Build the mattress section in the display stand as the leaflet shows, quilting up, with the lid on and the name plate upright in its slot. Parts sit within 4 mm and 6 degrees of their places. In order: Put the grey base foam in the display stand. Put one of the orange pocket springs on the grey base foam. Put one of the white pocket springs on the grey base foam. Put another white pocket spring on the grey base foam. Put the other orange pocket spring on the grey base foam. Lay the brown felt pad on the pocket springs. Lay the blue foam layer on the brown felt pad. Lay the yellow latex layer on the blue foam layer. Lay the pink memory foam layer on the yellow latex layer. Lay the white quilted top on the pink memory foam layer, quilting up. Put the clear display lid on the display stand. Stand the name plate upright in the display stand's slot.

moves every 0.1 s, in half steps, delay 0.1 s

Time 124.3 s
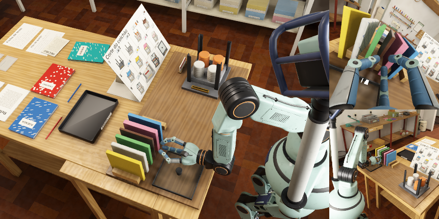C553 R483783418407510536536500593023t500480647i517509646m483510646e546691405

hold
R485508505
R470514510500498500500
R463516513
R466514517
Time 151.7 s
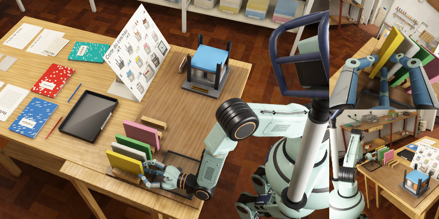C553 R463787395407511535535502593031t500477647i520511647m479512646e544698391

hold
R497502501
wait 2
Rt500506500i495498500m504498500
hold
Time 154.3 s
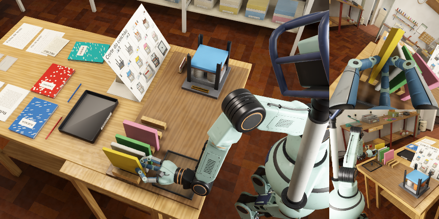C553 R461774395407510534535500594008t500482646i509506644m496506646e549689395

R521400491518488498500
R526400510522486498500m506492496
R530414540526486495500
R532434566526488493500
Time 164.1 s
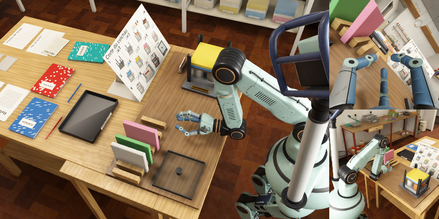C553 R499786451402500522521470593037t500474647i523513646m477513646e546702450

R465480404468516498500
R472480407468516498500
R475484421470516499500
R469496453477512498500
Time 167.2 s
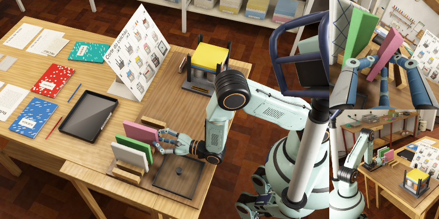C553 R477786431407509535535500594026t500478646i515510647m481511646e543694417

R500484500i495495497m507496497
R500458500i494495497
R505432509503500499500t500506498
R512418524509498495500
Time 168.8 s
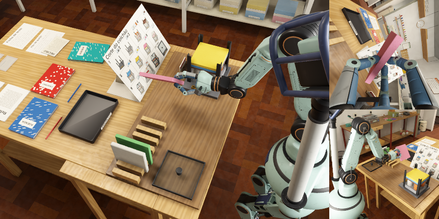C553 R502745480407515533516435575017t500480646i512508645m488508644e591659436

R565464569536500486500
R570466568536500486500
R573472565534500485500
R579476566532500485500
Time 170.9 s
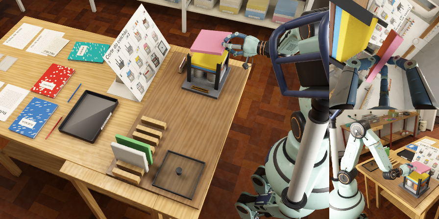C553 R555743525413521545481402509017t500480646i512508645m487508645e608659447

R498532499
R500538500501500503500
R499542502504500506500
R499544502503500508500
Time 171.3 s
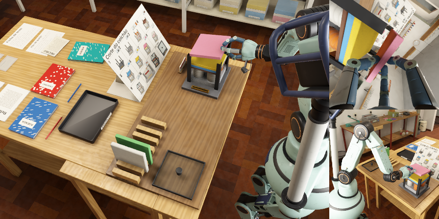C553 R554748525414522545479402508017t500480646i512508645m487508645e607661453

R500540500502500507500
R501530498
R501522498501500503500
hold
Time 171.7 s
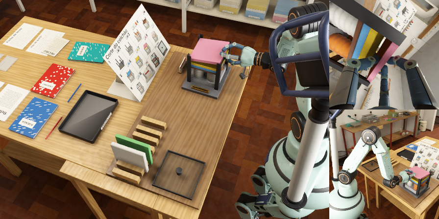C553 R554758525413517546484401506017t500480646i512508645m487508645e606667464

Ri499495498m498497500
hold
R500500500
Rt500505498i499496499m499498500
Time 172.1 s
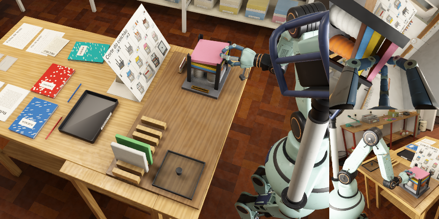C553 R554759525412516546485401506017t500480646i512508645m487508645e606668466

Rt500502499i500499500m500499500
Rt500499500i501501500m499501500
Rt500497500i503501500m497502500
Rt500495500i505502500m495502500
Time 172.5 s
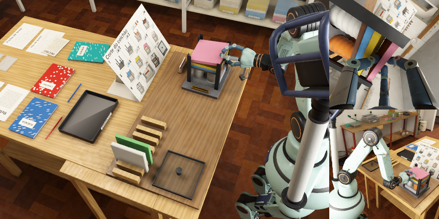C553 R554759525412516546485401506019t500479646i512509645m487509645e606668466

hold
hold
Rm499501500
hold
R505500498
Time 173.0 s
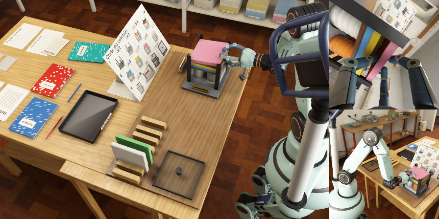C553 R554759525412516546485401506028t500475646i517511645m482510645e606668466

R511502494t500499500
R518508492
R521514489
R529512488i501501500m499500500
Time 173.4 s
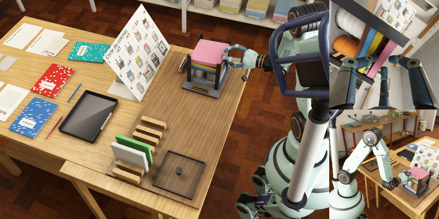C553 R557760524412516546485401506028t500474646i517511645m482511645e607668466

R532506485t500501501i503501501m498501501
R521502489i504502501m497502501
Ri504502501m497502501
Rt500499500i503501501m497501501
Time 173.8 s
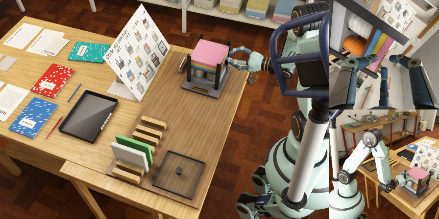C553 R562761522413516546485401506031t500475647i519512646m480512645e610669468

Rt500499500m498501501
R501502496t500500499m499500501
R503512482494494504500t500501500
R502524467487488510500
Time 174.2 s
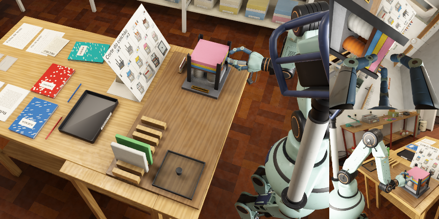C553 R562762521412516545485401506035t500474646i522513646m478513647e610669468

R502536451482482514500
R498544439477478515500
R492546432474478516500
R486544432474478516500
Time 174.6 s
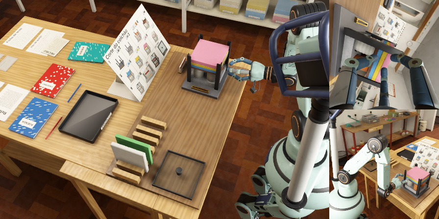C553 R562770509406512531493402519034t500475647i522513646m478513647e612675477

R475542432474478516500
R465540435473480515500
R451536438473482515500
R438532439470484516500
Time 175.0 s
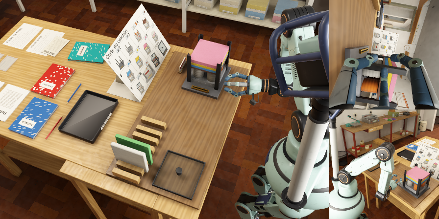C553 R556779494401505515501408538034t500475647i522513646m478513647e610688488

R424526442469488514500
R414520447470492512500
R409514447473496509500
R407512446474498507500
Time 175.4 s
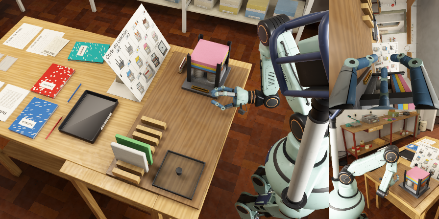C553 R539784482400497506506419558034t500475647i522513646m478513647e593699492

R412508446474500505500
R413506442475500503500
R415502437475502503500
R419500432475504503500
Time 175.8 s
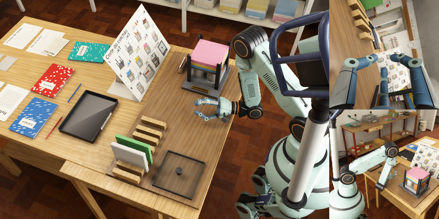C553 R519785469400495506508432573034t500475647i522513646m478513647e569704482

R424498425473506502500
R428496420472506500500
R434494416472506500500
R439490414471508502500
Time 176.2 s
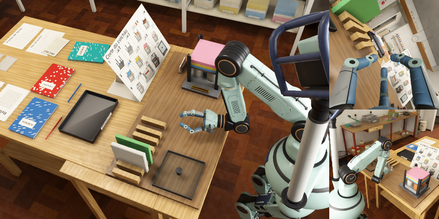C553 R503785453401496511511448585034t500475647i522513646m478513647e550703460

R443486409471512502500
R450486409473514502500
R454486404473514502500
R457484401474514501500
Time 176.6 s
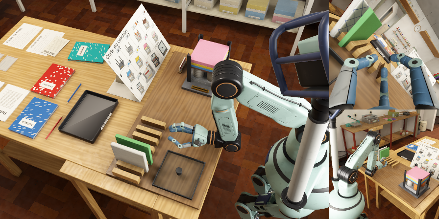C553 R491782433402497519519468593034t500475647i522513646m478513647e541699432

R462486399472516500500
R468490397470516499500
R471496398469516496500
R472500407470514495500
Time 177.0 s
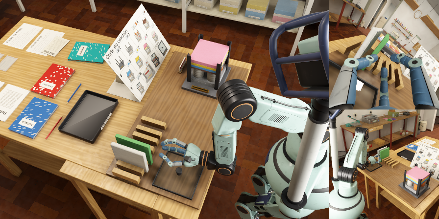C553 R483779411405503530530488595034t500475647i522513646m478513647e544692405

R467508442478508496500
R464514477488504497500
R473512498
R488504502498500499500
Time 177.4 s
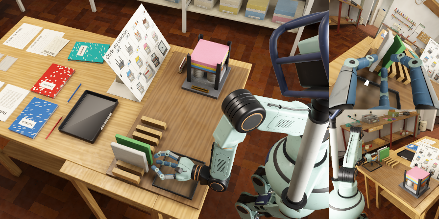C553 R476782401407509535535501594034t500475647i522513646m478513647e548691394

hold
R500500500
hold
hold
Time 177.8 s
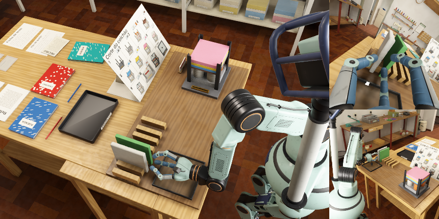C553 R475782401407510535535501594034t500475647i522513646m478513647e547692394

R487506506
R473514513
R466518517
R466516517
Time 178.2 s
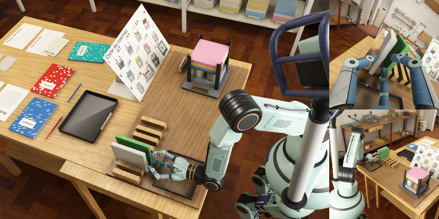C553 R472783402407510535535501594034t500475647i522513646m478513647e546693396

R471512512
R479508509
R490504503
hold
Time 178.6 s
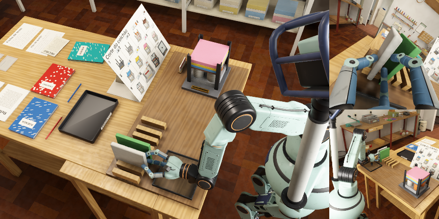C553 R466786405407510535535501594034t500475647i522512646m478513647e543697398

hold
Rt500505500i496498500m505497500
hold
Rt500505500i496498500
Rt500501500i496498500m505497500
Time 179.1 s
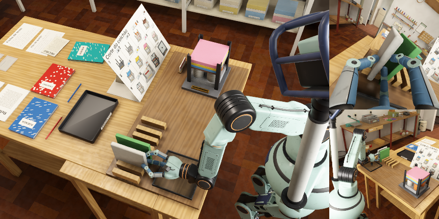C553 R466786405407510535535501594027t500479647i519511647m482511647e543697398

Ri496497500m500500499
Ri496497500
Ri495497500
Rt500504499i497498499m504497499
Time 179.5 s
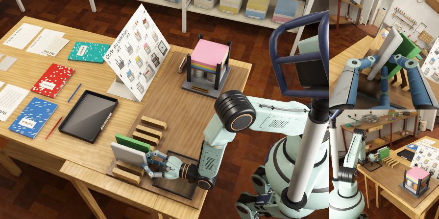C553 R466786405407510535535501594024t500478647i516509647m483510646e543697398

Rt500508497i494496496m509495497
Rt500509496i494495495m510494496
R500496500i494495496m507495497
R500472500t500507497i495495497m505495497
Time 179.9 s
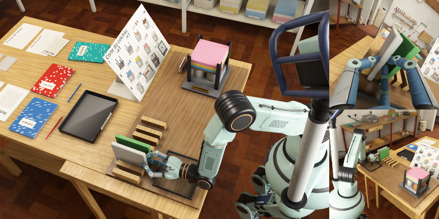C553 R466786405407510535535501594017t500480647i512509645m488509645e543697398

R498442499m504496498
R501416492504498500500i496496498
R507402483507496498500
R513396477511492500500
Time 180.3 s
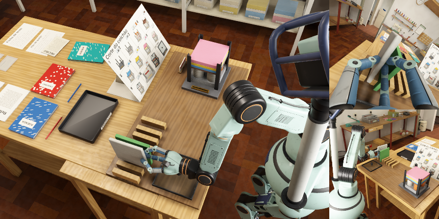C553 R466772404406509534534499594013t500482646i510507644m491507644e549688400

R519398479516490498500
R523400496521488495500
R529404518524488494500
R531420551524488492500
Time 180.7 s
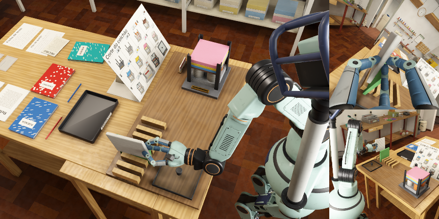C553 R470750401404508528527486595012t500482646i509507644m491507644e565672405

R533438575525490491500
R532456592526492489500
R535470597526494489500
R537480596523496490500
